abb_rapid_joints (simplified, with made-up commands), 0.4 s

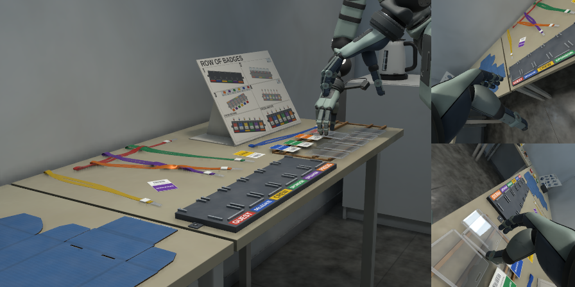R joints 140 -7 -7 134 -43 8 -68, 373 -87 74, 1 -1 -100, 38 92 -1, 48, tips 12 9 105, 20 69 106, 5 71 105, -9 36 47. L joints 154 2 -86 121 -71 -21 -35, 327 458 270, 0 0 -100, -100 0 0, 81, tips 13 10 103, 18 -89 104, 3 -90 105, -11 -90 102. Torso joints 666. Base. Camera 369 1518 427, 20 -95 -24, -98 -20 -2
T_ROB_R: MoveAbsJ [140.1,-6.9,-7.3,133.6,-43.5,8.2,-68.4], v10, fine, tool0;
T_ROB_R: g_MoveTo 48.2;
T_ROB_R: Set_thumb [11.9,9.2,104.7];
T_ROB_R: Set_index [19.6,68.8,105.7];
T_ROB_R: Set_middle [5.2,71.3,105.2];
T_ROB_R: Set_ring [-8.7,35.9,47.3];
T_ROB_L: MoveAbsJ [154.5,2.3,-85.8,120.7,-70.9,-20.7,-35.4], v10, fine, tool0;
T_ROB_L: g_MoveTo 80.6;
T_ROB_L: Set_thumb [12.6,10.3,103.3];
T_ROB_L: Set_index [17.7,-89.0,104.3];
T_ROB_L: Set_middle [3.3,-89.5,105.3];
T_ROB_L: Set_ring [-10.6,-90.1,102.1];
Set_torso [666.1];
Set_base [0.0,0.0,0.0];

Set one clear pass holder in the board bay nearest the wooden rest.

T_ROB_R: MoveAbsJ [138.5,-10.2,11.7,120.5,-27.2,7.7,-50.5], v300, fine, tool0;
T_ROB_R: g_MoveTo 33.6;
T_ROB_R: Set_thumb [12.8,19.8,103.8];
T_ROB_R: Set_index [19.2,64.4,105.4];
T_ROB_R: Set_middle [4.7,64.4,104.1];
T_ROB_R: Set_ring [-8.7,36.0,47.4];
T_ROB_L: MoveAbsJ [154.5,2.2,-85.8,120.6,-70.9,-20.8,-35.2], v10, fine, tool0;
Set_torso [665.1];
Set_base [-0.3,-0.1,0.0];
